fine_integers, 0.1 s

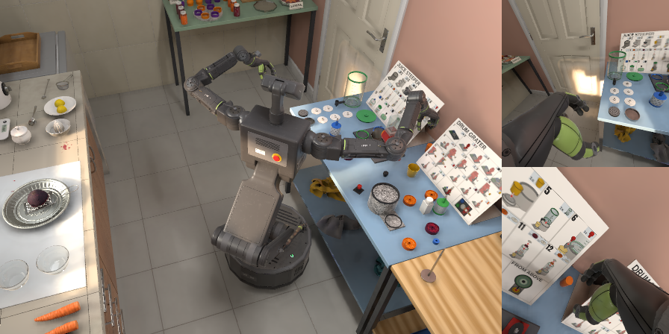R 491 -615 178, -10 -8 -99, 67 -74 -1, 44, tips 15 17 124, 23 76 125, 6 76 125, -10 40 66, -21 39 60. L 442 227 240, -10 -48 -87, -98 22 -1, 61, tips 15 -9 125, 24 -85 126, 6 -85 125, -10 -40 66, -21 -39 59. Base. Camera -1348 -547 1569, 62 31 -72, 44 -90 0
49097,-61454,17782,28840,11184,-1930,4400,1483,1723,12450,2350,7598,12522,614,7649,12539,-1022,4015,6593,-2105,3880,5995,44248,22725,23969,16964,-21159,4519,6076,1526,-895,12454,2429,-8478,12557,630,-8464,12505,-970,-4048,6599,-2091,-3948,5926,0,0,0

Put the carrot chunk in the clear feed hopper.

50302,-63315,14838,28771,11149,-1923,4434,1497,1699,12451,2346,7603,12520,610,7682,12536,-1028,4016,6575,-2074,3871,6004,44247,22727,23966,16963,-21159,4508,6117,1530,-905,12456,2426,-8486,12555,627,-8469,12501,-973,-4046,6558,-2068,-3950,5929,0,1,-4
